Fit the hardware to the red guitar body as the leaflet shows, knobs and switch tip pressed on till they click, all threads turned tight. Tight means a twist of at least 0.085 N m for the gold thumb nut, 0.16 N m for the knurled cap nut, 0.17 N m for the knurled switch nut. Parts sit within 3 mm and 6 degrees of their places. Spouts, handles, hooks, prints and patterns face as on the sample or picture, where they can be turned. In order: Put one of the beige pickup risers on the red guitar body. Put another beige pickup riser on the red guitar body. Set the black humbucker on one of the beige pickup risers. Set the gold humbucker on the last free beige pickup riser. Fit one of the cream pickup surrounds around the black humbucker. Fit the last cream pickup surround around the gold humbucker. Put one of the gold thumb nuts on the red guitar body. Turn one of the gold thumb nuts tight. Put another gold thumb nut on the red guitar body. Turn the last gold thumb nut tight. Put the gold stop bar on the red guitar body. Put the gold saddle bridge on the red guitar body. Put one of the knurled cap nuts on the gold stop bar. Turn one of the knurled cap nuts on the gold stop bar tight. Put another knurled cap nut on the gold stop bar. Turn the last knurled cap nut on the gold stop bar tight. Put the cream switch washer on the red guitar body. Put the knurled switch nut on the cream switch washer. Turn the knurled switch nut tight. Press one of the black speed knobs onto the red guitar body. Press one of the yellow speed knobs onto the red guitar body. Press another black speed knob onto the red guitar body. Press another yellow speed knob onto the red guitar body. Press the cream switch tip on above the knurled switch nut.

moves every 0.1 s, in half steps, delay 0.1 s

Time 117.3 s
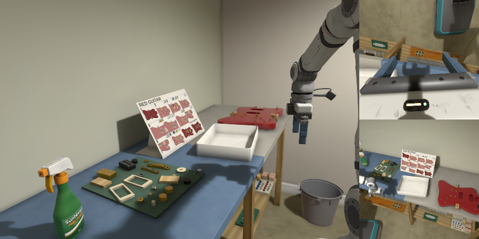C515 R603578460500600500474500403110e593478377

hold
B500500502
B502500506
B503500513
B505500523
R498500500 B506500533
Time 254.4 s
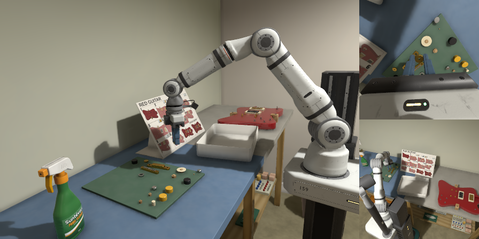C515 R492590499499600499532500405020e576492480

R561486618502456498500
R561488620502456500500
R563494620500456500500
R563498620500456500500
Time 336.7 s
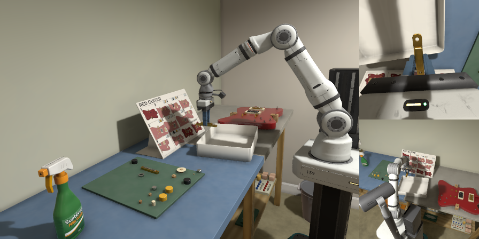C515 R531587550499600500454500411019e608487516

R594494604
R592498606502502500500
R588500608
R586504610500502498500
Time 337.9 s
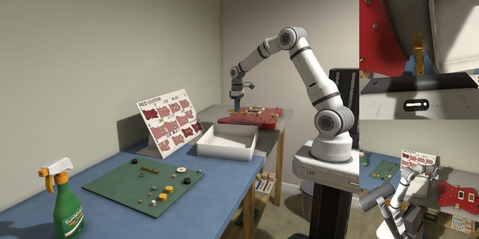C515 R585589616500600500450500413019e627490543

R575518617
R575520617502504500500
R572522615
R568524605
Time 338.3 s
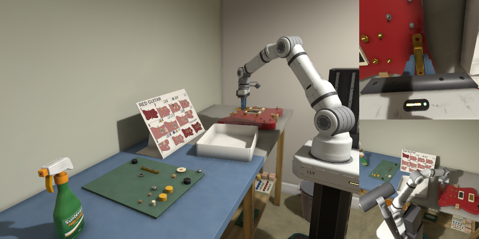C515 R600593640499600499449499414019e631500559

R557528594
R541528569
R525528542500502498500
R511516519
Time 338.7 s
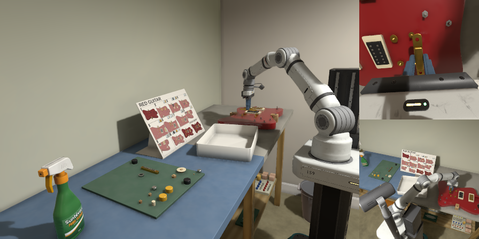C515 R613599659499600500448499415019e635512572

hold
R500498500
hold
R498502500
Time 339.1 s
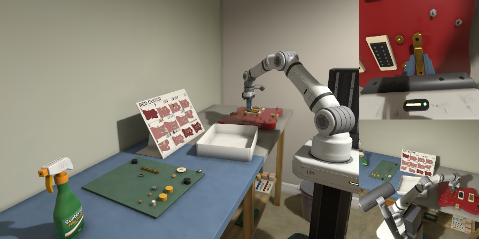C515 R614601661500600500447500415019e635515574

R498512498
R498522498
R500530498
R500528500
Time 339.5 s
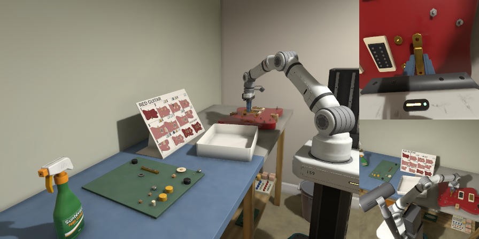C515 R614603661500600500447500415019e635516575

R500518498
hold
hold
R500498500
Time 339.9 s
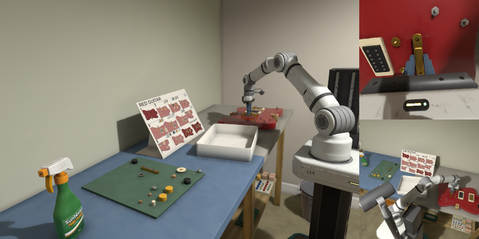C515 R614607661500600500447500415019e634517576

R500500500
R500508500
R500516500
R500514500
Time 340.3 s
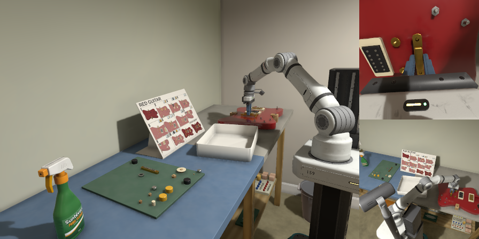C515 R614608661500600500447500415019e634517576

R500506500500500500510
R500500498500500500506
hold
R500500500
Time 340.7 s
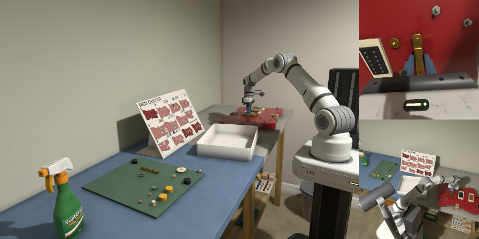C515 R614610661500600500447500415025e634518576

hold
hold
R500480500
R496460494
R476446472
